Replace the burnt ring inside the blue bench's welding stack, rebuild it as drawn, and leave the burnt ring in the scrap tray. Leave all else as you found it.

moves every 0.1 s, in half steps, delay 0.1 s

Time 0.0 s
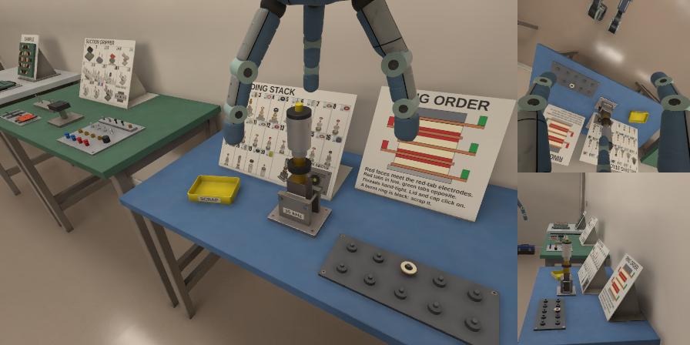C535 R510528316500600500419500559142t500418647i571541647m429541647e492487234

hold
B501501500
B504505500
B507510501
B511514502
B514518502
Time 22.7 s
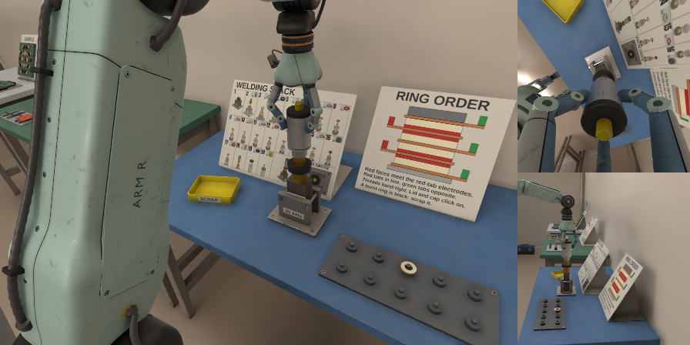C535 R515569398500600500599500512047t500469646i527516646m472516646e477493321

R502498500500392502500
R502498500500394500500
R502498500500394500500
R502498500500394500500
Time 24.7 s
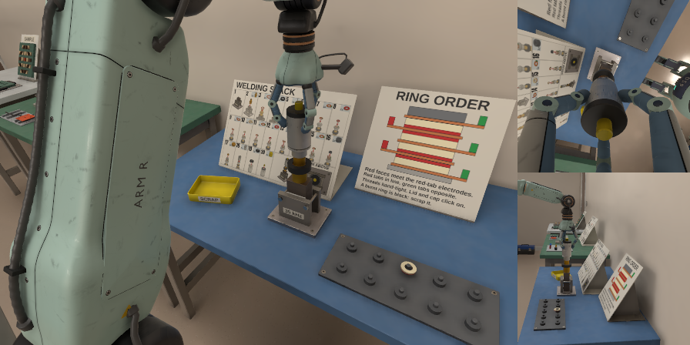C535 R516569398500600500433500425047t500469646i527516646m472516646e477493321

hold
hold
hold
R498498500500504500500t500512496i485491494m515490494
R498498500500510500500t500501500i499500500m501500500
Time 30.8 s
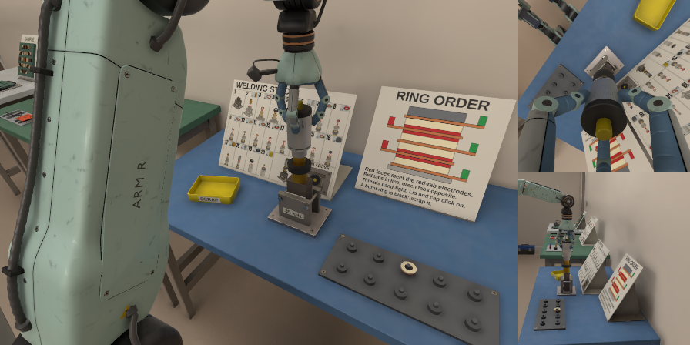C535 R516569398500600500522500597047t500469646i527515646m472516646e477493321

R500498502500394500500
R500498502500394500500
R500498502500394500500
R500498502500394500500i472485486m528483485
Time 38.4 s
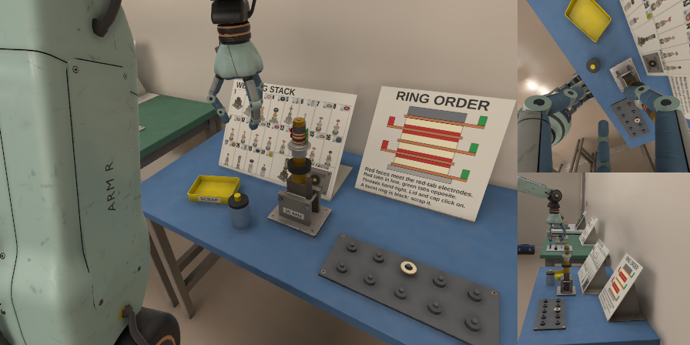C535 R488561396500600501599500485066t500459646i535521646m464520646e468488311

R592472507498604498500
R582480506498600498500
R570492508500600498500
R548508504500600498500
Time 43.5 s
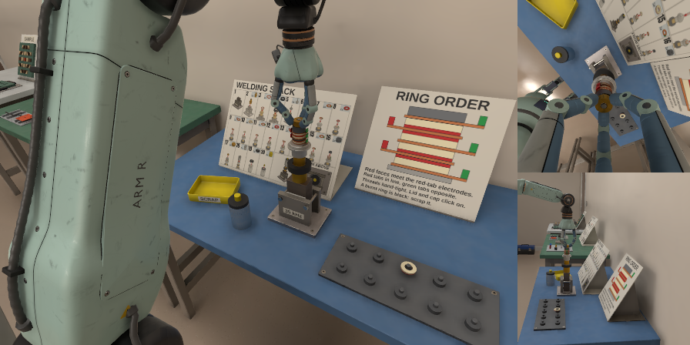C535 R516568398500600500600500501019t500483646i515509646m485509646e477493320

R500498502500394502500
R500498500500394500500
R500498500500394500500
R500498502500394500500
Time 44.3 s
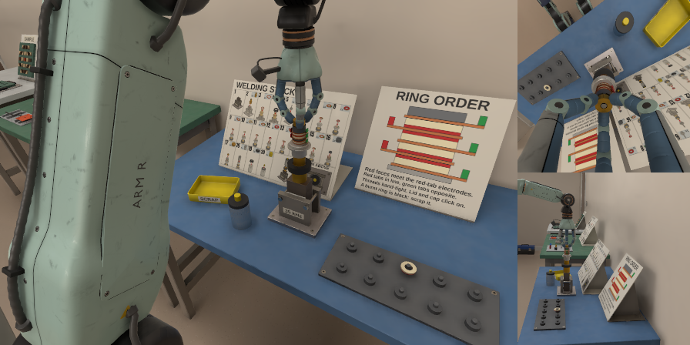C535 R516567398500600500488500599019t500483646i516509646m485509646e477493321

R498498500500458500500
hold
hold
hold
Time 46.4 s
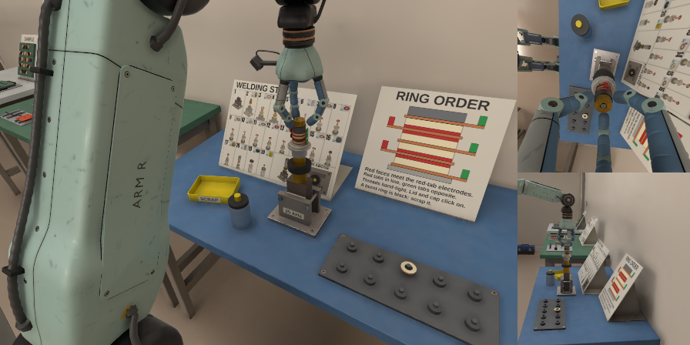C535 R516567398499600500590500543034t500475647i521512646m478513647e477493321

R500500500500604498500
R500500500500606498500
R500500500500606500500
R500500500500604500500
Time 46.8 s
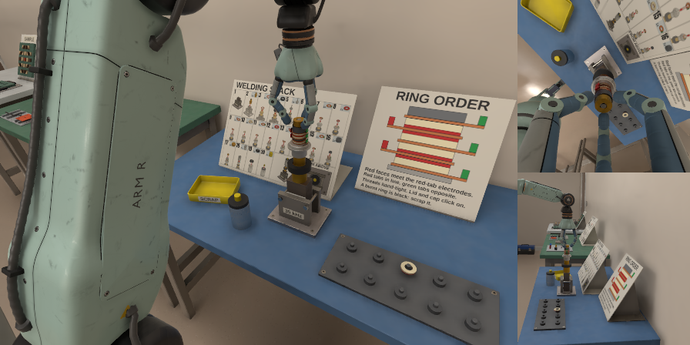C535 R516567398500600500597500475034t500475647i521512646m478513647e477493320

R500500500500606500500
R500500500500606500500
R500500500500604500500
R500500500500600500500
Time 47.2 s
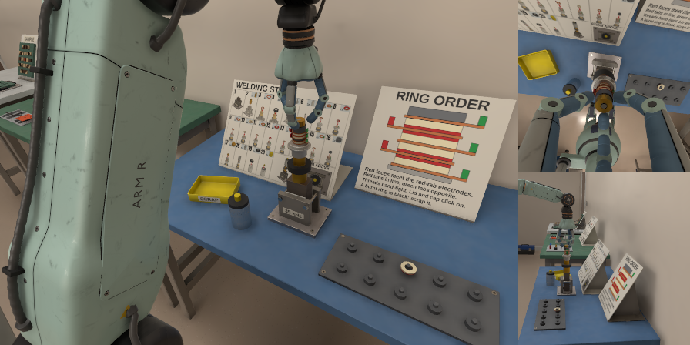C535 R516567398500600500540500408034t500475647i521512646m478513647e477493321

R500500500500588498500
R500500500500570498500
R498500500500540500500
hold
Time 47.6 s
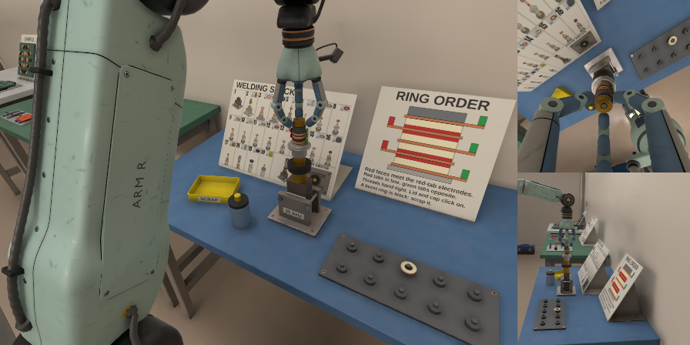C535 R516567398500600500481500402034t500475647i521512646m478513647e477493320

R500500500
R500500500500500500500
hold
Rt500505500i496498500m504497500
R500500500500496500500
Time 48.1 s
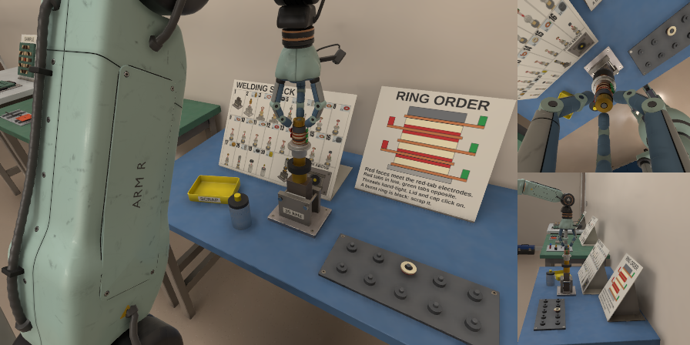C535 R515567398500600500478500402034t500475647i521512646m478513647e477493320

R500500500500494500500t500505500i496498500
R500500500500494500500t500505500i496498500m504498500
R500500500500490500500t500505500i496498500m504498500
R500500500500472500500t500500499i499500500m504498500
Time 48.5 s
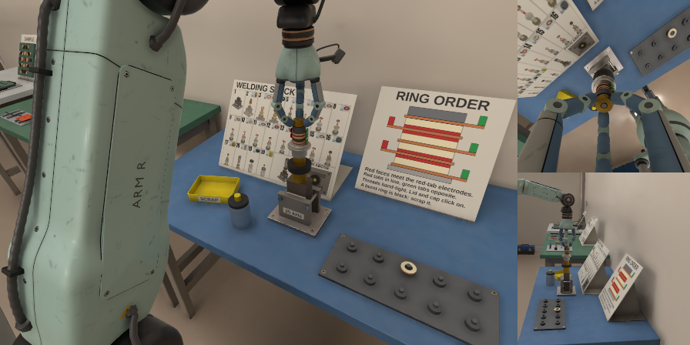C535 R515567398500600500482500402024t500481647i518510647m482510647e477493320

R500500500500450500500t500504498i495496497m505497497
R500500500500426500500t500513494i485490491m515492491
R500500500500404500500t500517492i481487488m519490488
R500500500500396500500t500517491i479487487m521489487
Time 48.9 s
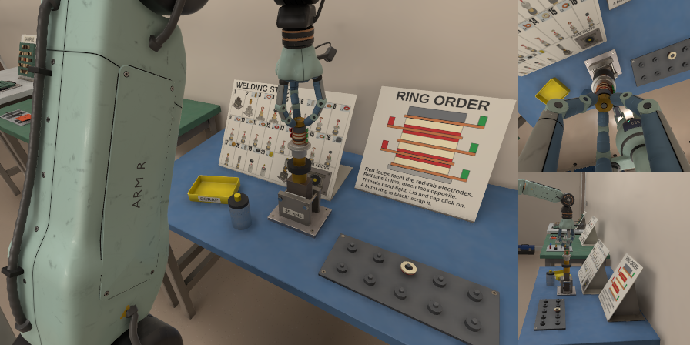C535 R515567398500600500527500404020t500482646i516510646m484508646e477493320

R500498500500392500500t500519490i477485485m523488485
R500498500500394500500t500520489i475484483m525487483
R500498500500394502500
R500498500500396502500i476484483
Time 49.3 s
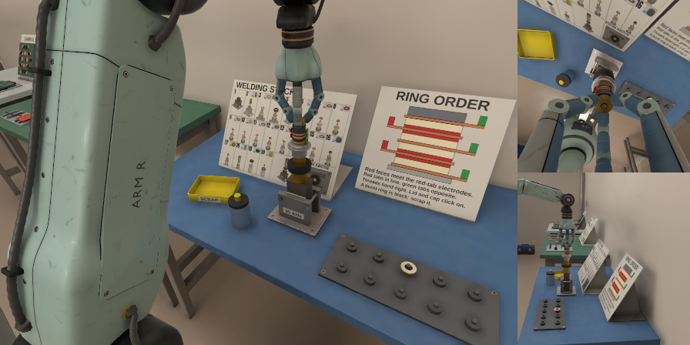C535 R515567398500600500584500446019t500483646i515510646m484508646e477493320

R502498500500392500500
R500498500500394500500
R500498500500394500500
R500498500500392500500
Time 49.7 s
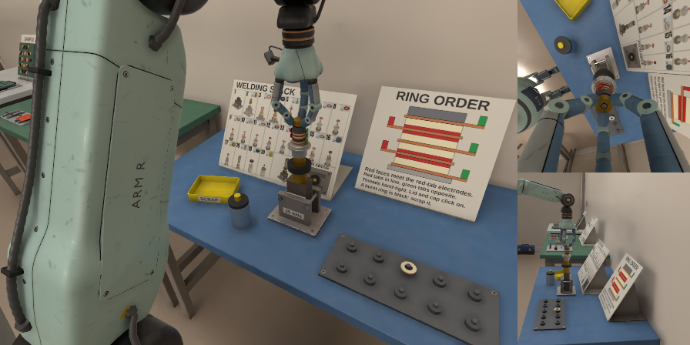C535 R515567398500600500595500532019t500483646i515510646m484508646e477493320

R500498500500394500500
R500498502500394500500
R500498502500392500500
R500498502500394500500
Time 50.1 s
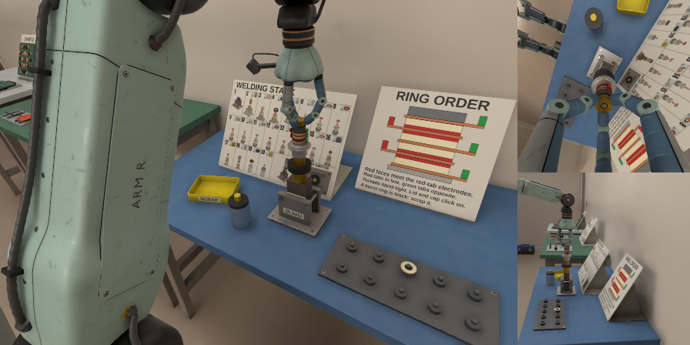C535 R516567398500600500551500586019t500483646i515509646m484508646e477493320

R500498502500396500500
R500498502500394500500
R500498500500392500500
R500498500500394500500
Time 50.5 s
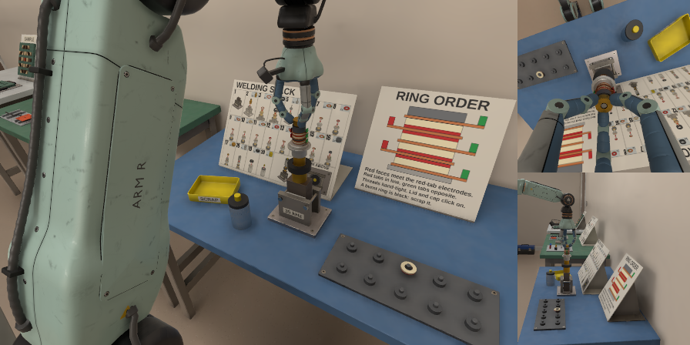C535 R516567398500600500463500593019t500483646i515509646m485508646e477493320

R500498502500392500500
R498498502500394500500
R498498500500396500500
R498498500500392500500
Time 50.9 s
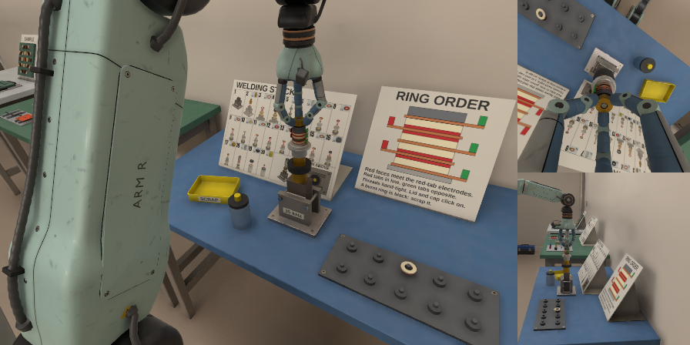C535 R516567398500600500411500546019t500483646i515509646m485508646e477493321

R498498500500394500500i476483483m525488484
R500498500500394500500
R500498500500396500500
R500498500500410500500
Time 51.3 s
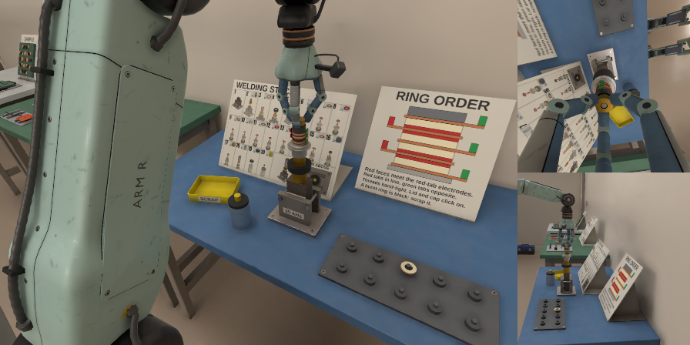C535 R516567398500600500406500467019t500483646i516509646m485509646e477493321

R500498500500428500500
R500498500500460500500
hold
R500498500500498500500
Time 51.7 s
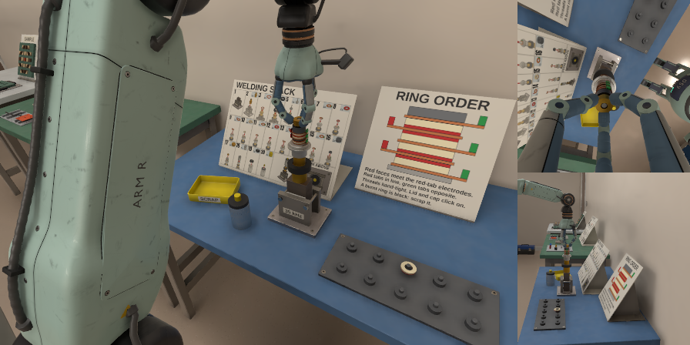C535 R516567398500600500435500424019t500483646i516509646m485509646e477493321

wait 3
Ri475484483m524486484
R500498498
hold
hold
R500496500500504500500t500516492i481488488m519489489
R500496500500510500500t500505498i493496497m507496497
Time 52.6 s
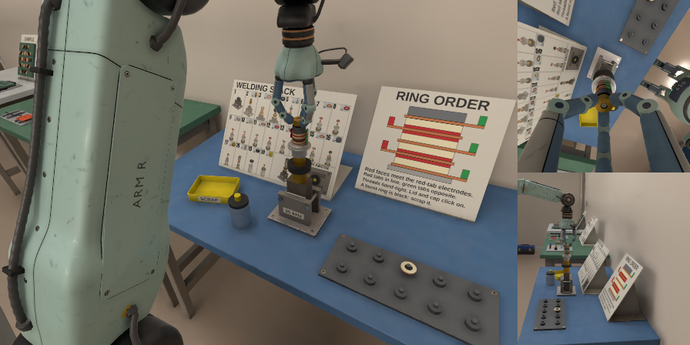C535 R516567398500600500435500424019t500483646i516509646m485509646e477493321

R500498498500530500500t500499500i501500500m499500500
R500498498500554500500t500497500i502501500m497501500
R500498500500578500500t500495500i504503500m496502500
R500500500500596500500
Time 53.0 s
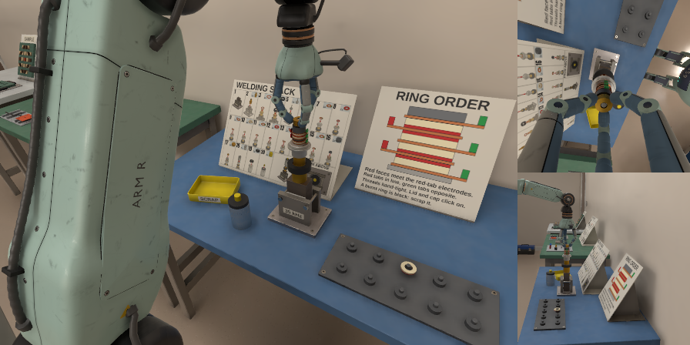C535 R516567398500600500419500441023t500480646i518509646m483510646e477493320

R500500500500604500500i502502500
R500500500500606500500t500498500i501501500m498501500
R500500500500606500500i501501500m498501500
R500500500500606500500
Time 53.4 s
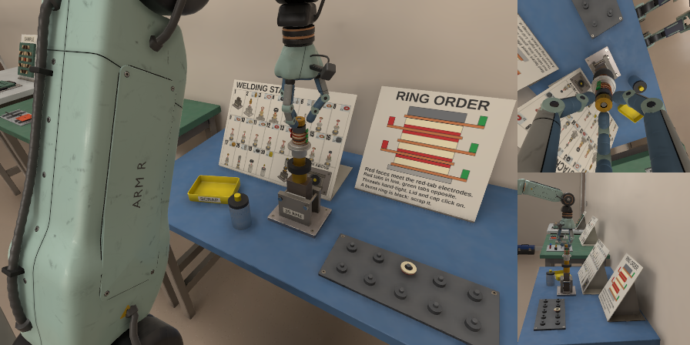C535 R516567398500600500401500513030t500477646i521512646m480512646e477493320

R500500500500606500500t500499500
R500500500500608500500
R500500500500606500500
R500500500500606500500
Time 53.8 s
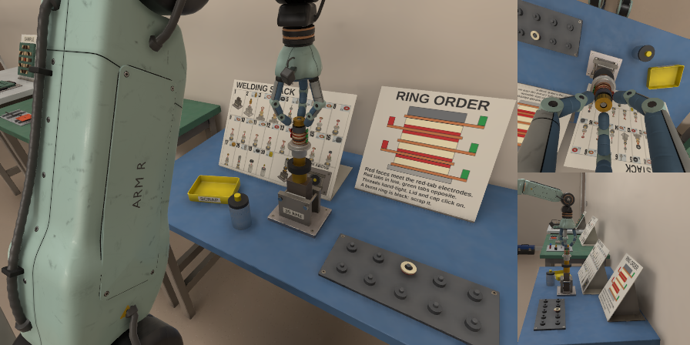C535 R516567398500600500442500581033t500475646i521512646m479512646e477493320

R500500500500606500500
R500500500500606500500
R500500500500604500500
R500500500500606500500
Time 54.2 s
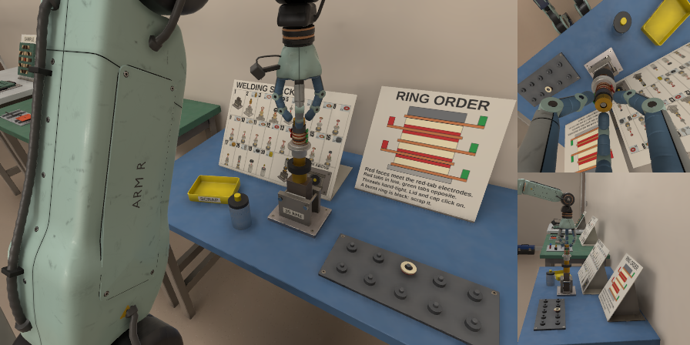C535 R516567398500600500519500598033t500475646i521512646m479512646e477493320

R500500500500606500500
R500500500500606500500
R500500500500606500500
R500500500500606500500
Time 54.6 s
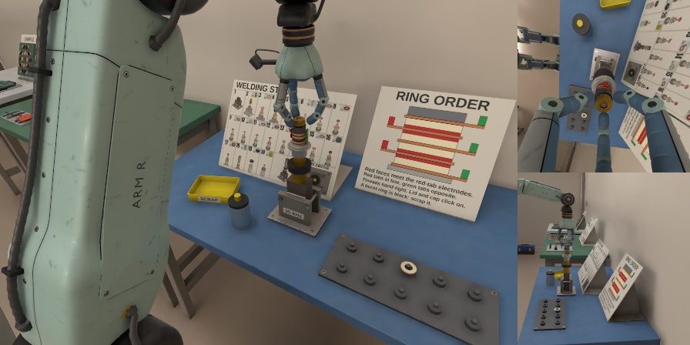C535 R516567398500600500584500554033t500475646i521512646m479512646e477493320

R500500500500606500500
R500500500500604500500
R500500500500606500500
R500500500500606498500
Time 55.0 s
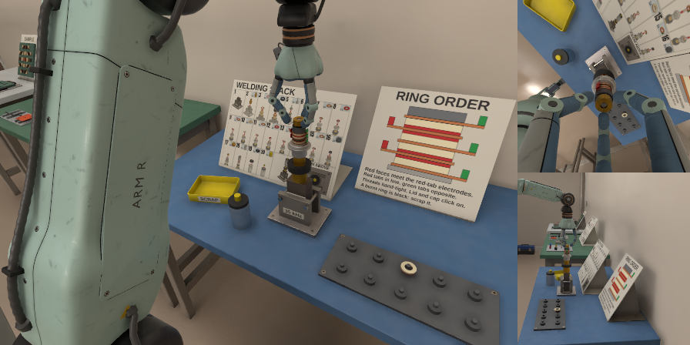C535 R515567398500600500594500467033t500475646i521512646m479512646e477493320

R500500500500606498500
R500500500500608500500
R500500500500606500500
R500500500500602500500
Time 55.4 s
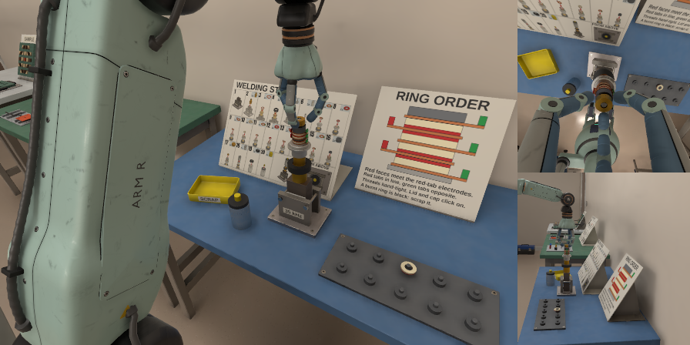C535 R516567398500600500549500413033t500475646i521512646m479512646e477493320

R500500500500590500500
R500500500500570498500
R500500500500538498500
R500500500500514500500
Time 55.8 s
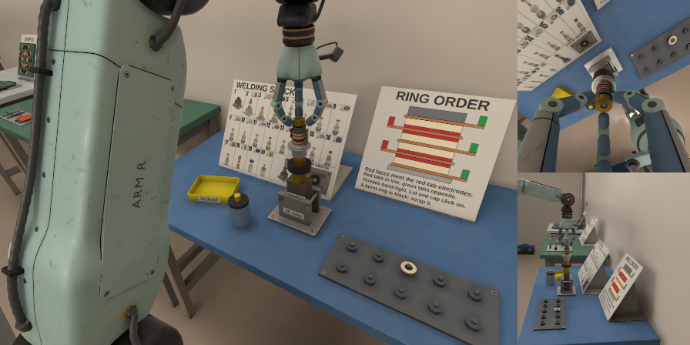C535 R516567398500600500481500402033t500475646i521512646m479512646e477493320

hold
hold
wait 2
R500502500
hold
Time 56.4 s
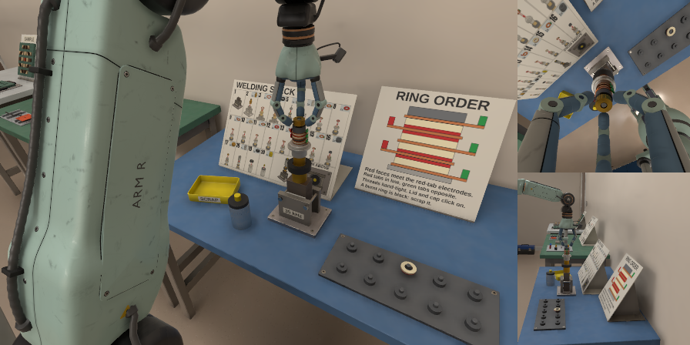C535 R516567398500600500479500402033t500475646i521512646m479512646e477493320

hold
hold
R500500500500498500500t500505500i496498500m504498500
R500500500500494500500
R500500500500492500500i496498500
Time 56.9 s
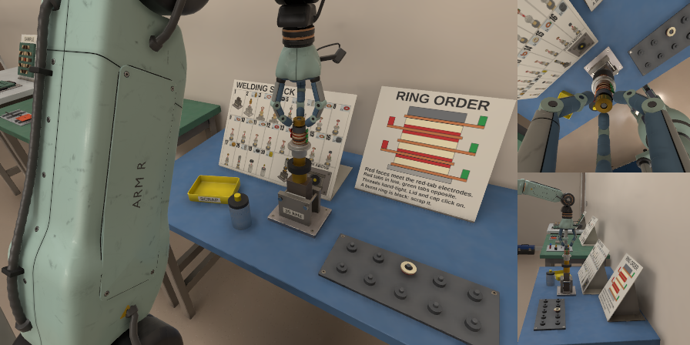C535 R516567398500600500479500402032t500476646i521512646m479512646e477493320

R500500500500490500500t500505500i496497500m504498500
R500500500500474500500i496497500m504498500
R500500500500452500500t500499500i498499500m499500500
R500500500500424500500t500507496i490494495m510494495
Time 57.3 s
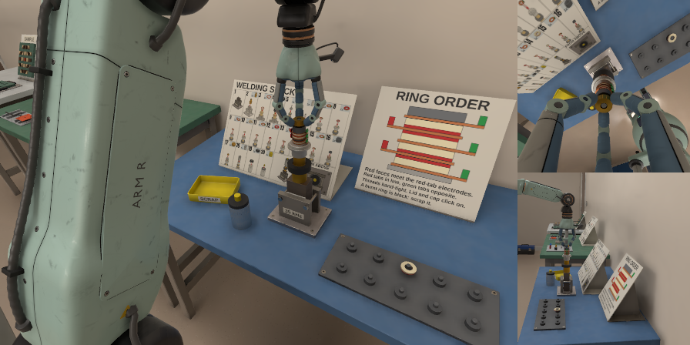C535 R516567398500600500491500400023t500481647i517510647m483510647e477493320

R498500500500404500500t500516492i481489488m520489488
R498500500500396500500t500522488i475484482m527486482
R500500500500396502500m525487484
R500498500500392502500t500519490
